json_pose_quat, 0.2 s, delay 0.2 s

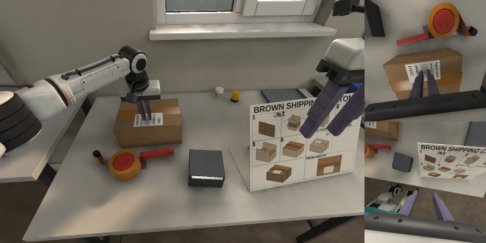R 390 -280 337, -1 0 -100, 10 -99 0, 50. L 660 141 134, 21 2 -98, -11 99 0, 12. Base. Head 0 43. Camera 153 0 578, 73 0 -68, 0 -100 0
{"right": {"position": [0.390, -0.280, 0.337], "rotation": [0.001, 0.999, 0.052, -0.004], "gripper": 0.050}, "left": {"position": [0.660, 0.141, 0.134], "rotation": [0.104, -0.054, 0.993, 0.005], "gripper": 0.012}, "base": [0.000, 0.000, 0.000], "head": [0.000, 0.750]}

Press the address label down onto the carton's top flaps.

{"right": {"position": [0.390, -0.280, 0.338]}, "left": {"position": [0.658, 0.169, 0.127], "rotation": [0.104, -0.054, 0.993, 0.004]}}
